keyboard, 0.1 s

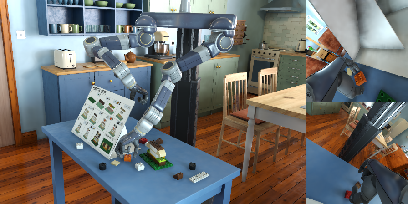R -66 454 1463, 0 100 0, 83 0 56, 26, tips 16 19 107, 16 76 108, 6 44 74, -10 40 66, -21 39 60. L -100 617 1199, 1 100 0, 100 -1 1, 45, tips 15 -17 124, 24 -77 126, 6 -77 125, -10 -40 66, -21 -39 60. Base. Camera 641, 1 28 96, 100 -3 0

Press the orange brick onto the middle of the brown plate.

L> f2
